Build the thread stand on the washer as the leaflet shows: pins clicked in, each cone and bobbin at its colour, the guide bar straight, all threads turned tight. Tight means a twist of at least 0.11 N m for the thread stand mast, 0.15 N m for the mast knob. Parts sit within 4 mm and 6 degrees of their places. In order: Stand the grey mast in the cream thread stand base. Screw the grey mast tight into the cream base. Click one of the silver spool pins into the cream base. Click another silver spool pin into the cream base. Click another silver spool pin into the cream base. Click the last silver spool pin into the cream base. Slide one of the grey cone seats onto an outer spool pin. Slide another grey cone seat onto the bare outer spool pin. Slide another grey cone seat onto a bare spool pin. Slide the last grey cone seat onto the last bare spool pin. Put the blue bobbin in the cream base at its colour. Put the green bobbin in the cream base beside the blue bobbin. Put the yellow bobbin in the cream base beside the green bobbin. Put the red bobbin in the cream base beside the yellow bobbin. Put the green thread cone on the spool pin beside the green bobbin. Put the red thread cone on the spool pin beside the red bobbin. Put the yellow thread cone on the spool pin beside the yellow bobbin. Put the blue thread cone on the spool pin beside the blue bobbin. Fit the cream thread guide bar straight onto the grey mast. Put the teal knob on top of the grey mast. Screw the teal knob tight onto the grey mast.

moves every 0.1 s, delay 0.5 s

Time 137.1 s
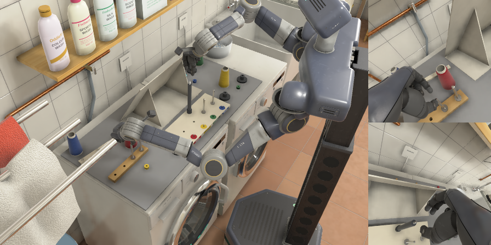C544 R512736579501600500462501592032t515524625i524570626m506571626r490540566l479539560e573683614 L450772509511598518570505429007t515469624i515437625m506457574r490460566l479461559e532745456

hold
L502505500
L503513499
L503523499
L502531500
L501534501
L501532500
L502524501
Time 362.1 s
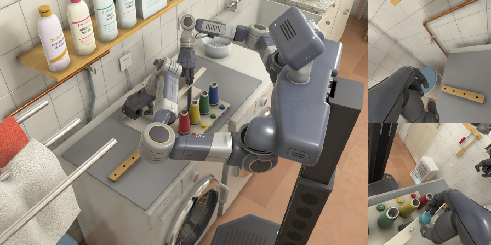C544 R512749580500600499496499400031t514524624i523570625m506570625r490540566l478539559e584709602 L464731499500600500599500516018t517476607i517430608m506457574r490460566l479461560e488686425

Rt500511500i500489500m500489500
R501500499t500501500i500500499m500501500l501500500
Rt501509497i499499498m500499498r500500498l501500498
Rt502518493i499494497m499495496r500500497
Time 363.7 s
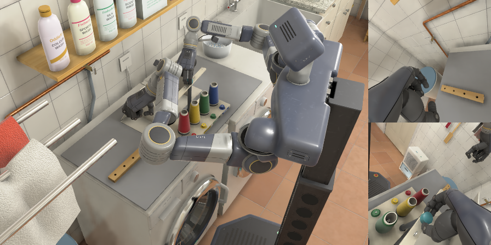C544 R512750580501600500463500407020t515530624i524565625m506565624r490540559l479540554e593711604 L465731499500600500599500516018t517476607i517430608m506457574r490460566l479461560e488687425

R500499498500537501500r500501499l500501499
R500499498499537500500e491483499
R500499498499537500500e485510504
R500499499500540500500e473528506
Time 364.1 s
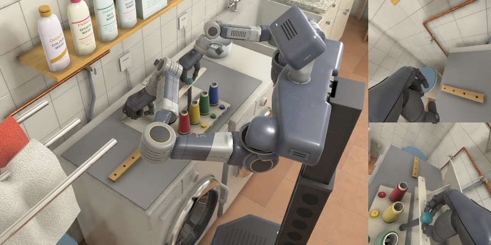C544 R512750580501600500410501457020t515530624i524565625m506565624r490541557l478541552e611706604 L465731499500600500599500516018t517476607i517430608m506457574r490460566l479461560e488687425

R500499499500546500500t507520493i498491497r500501500
R500499499500536500500
R500498500501517500500t511521493
R501498500
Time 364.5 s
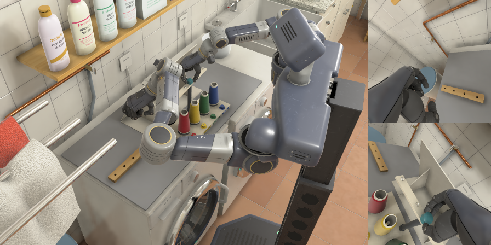C544 R512750580501600500401501513020t513530624i524564625m506565625r490542556l478542551e612693603 L465731499500600500599500516018t517476607i517430608m506457574r490460566l479461560e488687425

hold
Rt514521494
hold
R500498499500505500500
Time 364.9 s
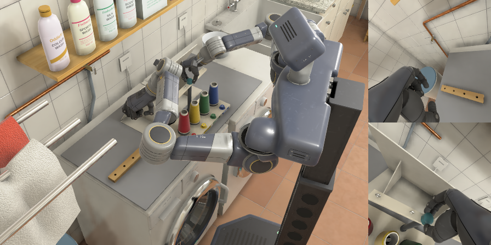C544 R512750579500600499424500565019t509530623i524563625m506566625r490543556l478542551e600699604 L465731499500600500599500516018t517476607i517430608m506457574r490460566l479461560e488687425

R500499499500519500500
R500499499500533500500t513521493
R500499499500540499500e454495492
R500499499501537499500t514521492i498491497e458484489
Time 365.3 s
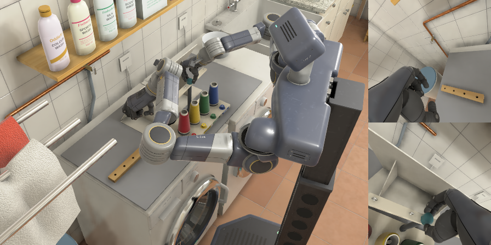C544 R512750579500600500427500568020t509530623i524564625m506566625r490543556l478542551e599698604 L465731499500600500599500516018t517476607i517430608m506457574r490460566l479461560e488687425

R500499499501522500500
R502498500501508500500t510521493m499488495
Rt501516494i499494498m500487494
Rt493514495i499493498m500488496
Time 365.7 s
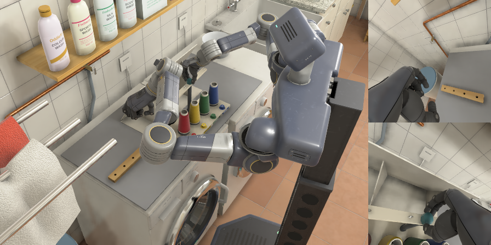C544 R512750579500600499447500585020t510530624i524564625m506565625r490543556l478542551e590698603 L465731499500600500599500516018t517476607i517430608m506457574r490460566l479461560e488687425

R502499499500500500500
hold
Rt494514495m500488496
hold
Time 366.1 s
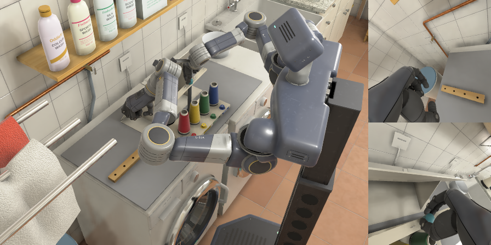C544 R510750579499600500479500598012t525537622i523561624m506566625r490543556l478542551e579694600 L464731499500600500599500516018t517476607i517430608m506457574r490460566l479461560e488687425

R504499499t496512496i499495499m500490496
R505499499500501499500t498504499i500498500m500496499e500497500
R506499500500502499500t500499500i500501500m500501500e500492499
R506499500500502499500t499498500i500502500m500502500
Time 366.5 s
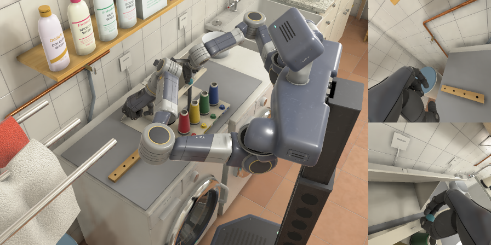C544 R510750579499600500480500598009t524538622i523559624m506566625r490543556l478542551e579694600 L465731499500600500599500516018t517476607i517430608m506457574r490460566l479461560e488687425

Rt498497499i500503499m500503499
Rt498496500i500503500m500504500
R504499499t493484502i500513501m500510500r500500503l500500502
R503492499t490478502i500518501m500510500r500497506l501498505
R502483500499499499500t489479501i500514500r500499504l501497506
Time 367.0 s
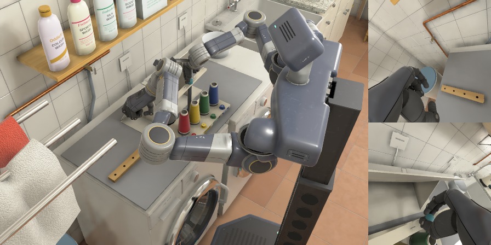C544 R510750579499600500481500598012t526537622i523560624m506567626r490543556l478542551e579693600 L464731499500600500599500516018t517476607i517430608m506457574r490460566l479461560e488687425

R507480504499494499500t495492500i500505500r500498504l500499503e513498503
R514482508500487500500t499500500r500498503l500500502e529504508
R524483516500479500500r500498503l500500502e551505510
R532482523500472500500r500500502
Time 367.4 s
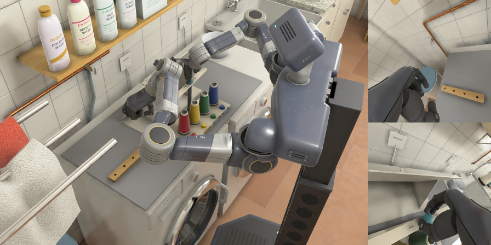C544 R511750579499600500483499599025t524530623i524567625m506573626r490543557l478542551e579692600 L465731499500600500599500516018t517476607i517430608m506457574r490460566l479461560e488687425

R537484526499468500500e581520501
R537488527499467500500r500501501l501500501
R536490529500468500500r500500501
R536491529500468500500r500500501
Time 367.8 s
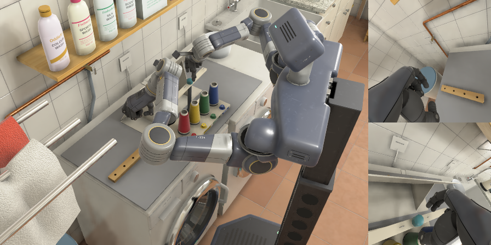C544 R514742581500600500473500596052t515513624i524580625m506580626r490540563l478540557e586691602 L464731499500600500599500516018t517476607i517430608m506457574r490460566l479461560e488687425

R536492529500468500500l500499501
R536492529500468500500
R537491528501467500500
R537491527501468500500e510511492
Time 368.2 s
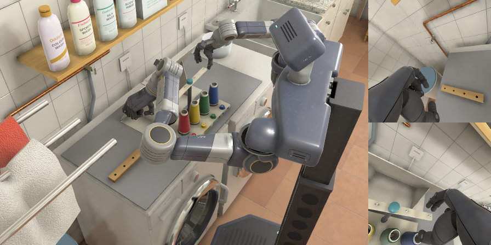C544 R529736593501600499433501574051t516514624i524580625m506580626r490540565l478540559e619699602 L465731499500600500599500516018t517476607i517430608m506457574r490460566l479461560e488687425

R531492523500472500500e502504498
R525493517500478500500e497500502
R516495510501485500500
R510496505501491499500
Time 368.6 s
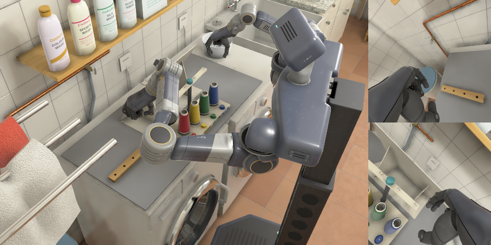C544 R545732606501600499406501534051t516514624i524580625m506580626r490540566l479539560e641712593 L465731499500600500599500516018t517476607i517430608m506457574r490460566l479461560e488687425

R505497502
hold
R500499499500500500500
hold
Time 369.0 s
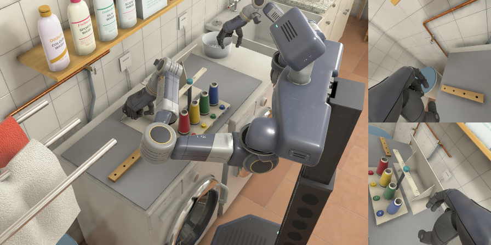C544 R559729617500600499400500493051t516514624i524580625m506580626r490540566l479539560e643715590 L465731500500600500599500516018t517476607i517430608m506457574r490460566l479461560e488687425

hold
R501500498
hold
hold
hold
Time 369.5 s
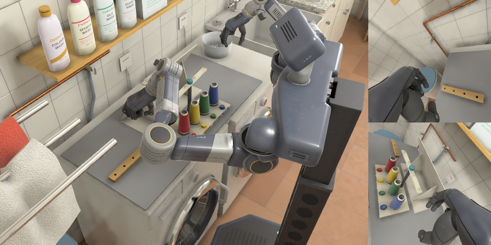C544 R561728619501600499401501485051t516514624i524580625m506580626r490540566l479539560e642715591 L465731499500600500599500516018t517476607i517430608m506457574r490460566l479461560e488687425

hold
hold
hold
hold
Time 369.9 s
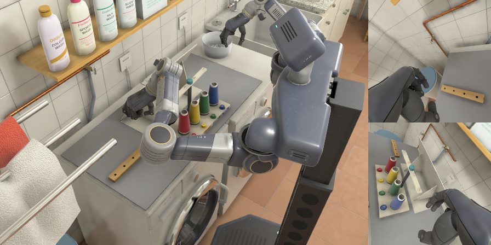C544 R561728619501600499401501485051t516514624i524580625m506580626r490540566l479539560e642715591 L465731499500600500599500516018t517476607i517430608m506457574r490460566l479461560e488687425

hold
hold
hold
hold
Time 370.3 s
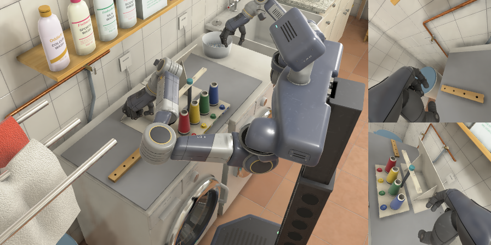C544 R561728619501600499401501485051t516514624i524580625m506580626r490540566l479539560e642715591 L465731499500600500599500516018t517476607i517430608m506457574r490460566l479461560e488687425

hold
hold
hold
hold
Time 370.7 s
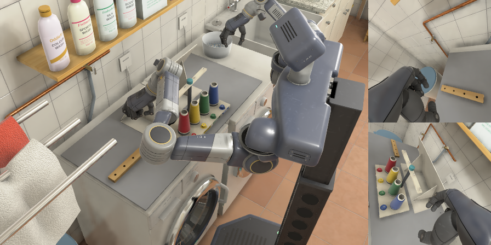C544 R561728619501600499401501485051t516514624i524580625m506580626r490540566l479539560e642715591 L465731499500600500599500516018t517476607i517430608m506457574r490460566l479461560e488687425

done
